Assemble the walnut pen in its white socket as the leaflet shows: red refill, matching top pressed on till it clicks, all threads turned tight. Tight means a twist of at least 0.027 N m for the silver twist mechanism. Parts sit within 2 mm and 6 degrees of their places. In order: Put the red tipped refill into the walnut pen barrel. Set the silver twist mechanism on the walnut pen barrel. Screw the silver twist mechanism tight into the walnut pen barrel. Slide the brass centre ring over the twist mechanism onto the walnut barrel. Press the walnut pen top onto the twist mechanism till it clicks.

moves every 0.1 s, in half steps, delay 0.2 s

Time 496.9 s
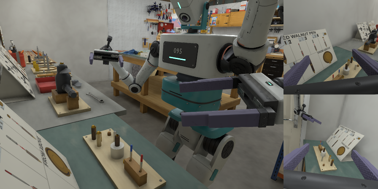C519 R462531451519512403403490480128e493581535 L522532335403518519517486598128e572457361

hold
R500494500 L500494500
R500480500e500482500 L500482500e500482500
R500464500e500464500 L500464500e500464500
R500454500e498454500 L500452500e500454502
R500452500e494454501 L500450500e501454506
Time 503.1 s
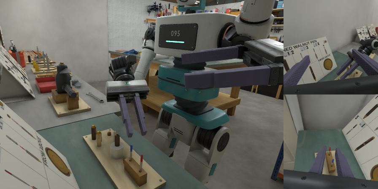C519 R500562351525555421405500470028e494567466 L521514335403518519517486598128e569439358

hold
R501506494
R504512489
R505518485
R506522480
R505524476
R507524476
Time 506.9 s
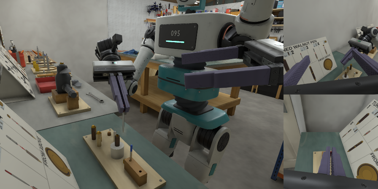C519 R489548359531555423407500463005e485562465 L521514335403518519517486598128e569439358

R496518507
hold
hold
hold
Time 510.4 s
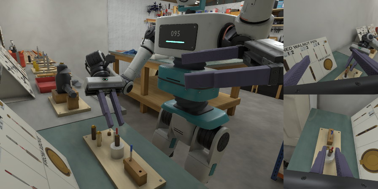C519 R483567372537568436418491443026e479563476 L521514335403518519517486598128e569439358

R497504521513474522500
R498508519513474520500
R496512517515474519500
R497512515513474522500e473466482
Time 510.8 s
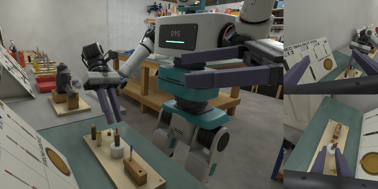C519 R482568378537580453436485425026e470555472 L521514335403518519516486598128e569439358

R499510515513474522500e469460489
R497512515513474520500e467456491
R495514515513474520500e469456489
R497516515513474520500e473458488
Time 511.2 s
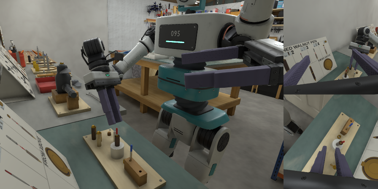C519 R481571381531590468454484412026e464547469 L521514335403518519517486598128e569439358

R497514513513474522500e476456485
R497514513513474522500e483460481
R497514513513474520500e489464480
R497514513513474520500e489462480
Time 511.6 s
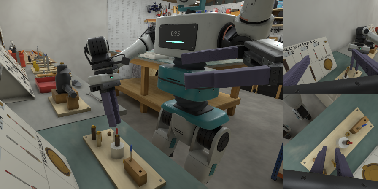C519 R481574384522596481472487405026e460540467 L521514335403518519516486598128e569439358

R497514513513474520500e489458480
R496512511513476520500e491458479
R496510509510478518500e495466481
R496508507509482512500e500480484
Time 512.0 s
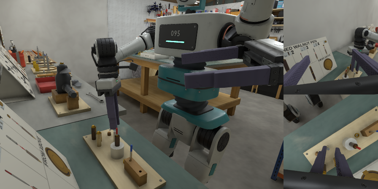C519 R480577387508600495495495400026e457529461 L521514335403518519516486598128e569439358

R497506507506488509500
R499504504503494505500
hold
hold
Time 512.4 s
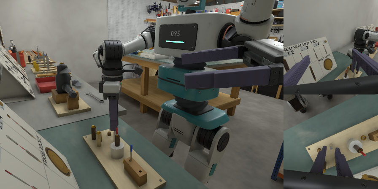C519 R479579388500600500505500400026e457526459 L521514335403518519517486598128e569439358

R502506500500500500500
R502516500
R502524500
R500526500
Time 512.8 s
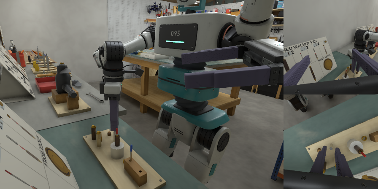C519 R479580388500600500506500400026e457527459 L521514335403518519517486598128e569439358

R500526500
R500524498
R501520498
R502514500
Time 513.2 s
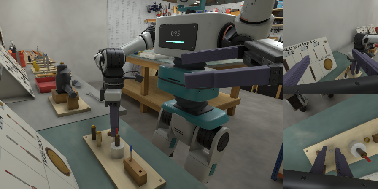C519 R479586388500600500506500400026e458530460 L521514335403518519517486598128e569439358

hold
R498502500
R500500500500500500482
R500500500
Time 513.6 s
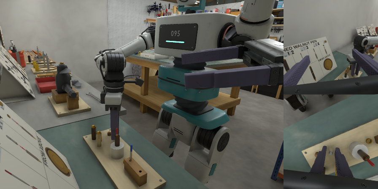C519 R479588388500600500506500400026e459531460 L521514335403518519517486598128e569439358

hold
hold
hold
hold
hold
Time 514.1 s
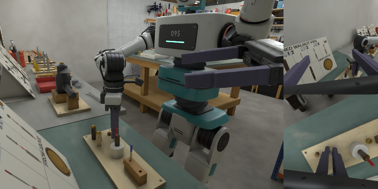C519 R480588388500600500506500400011e459531460 L521514335403518519517486598128e569439358

hold
R500488500500494500500
R500474500500488500500
R500458498500480500500
R501452496500474500500
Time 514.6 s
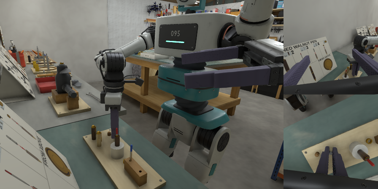C519 R480586388500600500509500400011e458529459 L521514335403518519517486598128e569439358

R504452489500470500500
R505456485500468500500e495454481
R504460481500466500500e493444481
R503466479500464500500e501458479
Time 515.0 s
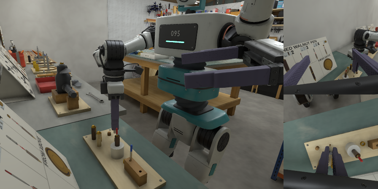C519 R480577387500600500525500403011e458525457 L521514335403518519517486598128e569439358

R505472478500466500500e508474480
R505476476500466500500
R506480474500466500500
R504480474500466500500
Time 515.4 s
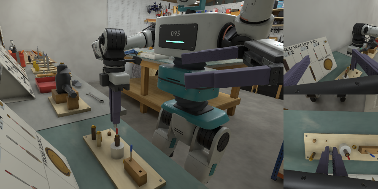C519 R481569382500600500552500415011e458515452 L521514335403518519516486598128e569439358

R504480474498466500500
R506480474498466500500
R506482474500466500500
R506484474500464500500
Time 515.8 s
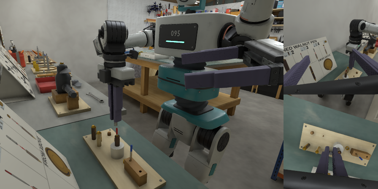C519 R482565376500600500573500432011e462511447 L521514335403518519516486598128e569439358

R505486476498464500500
R505488478498466500500
R504494481500470500500
R503498485500474500500
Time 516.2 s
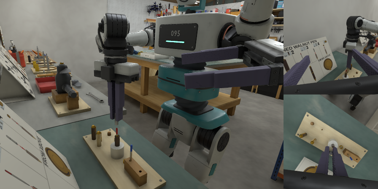C519 R483562371500600500587500451011e465508443 L521514335403518519516486598128e569439358

R502502491498480500500
R499504496499488502500
hold
R500502500502498500500
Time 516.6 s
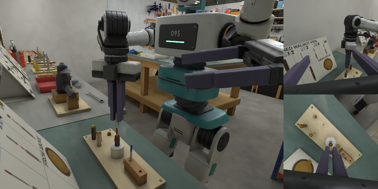C519 R484561368500600499595500469011e467507441 L521514335403518519516486598128e569439358

hold
hold
R500504502498492500500
R501510504498482500500
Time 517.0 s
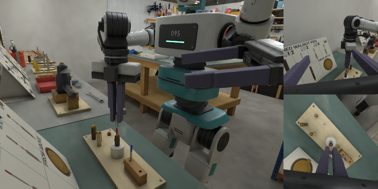C519 R484561368500600500596500472011e467507440 L521514335403518519517486598128e569439358

R499514502500476500500
R500514500500476500500
R502516500500478500500
R502518500500478500500
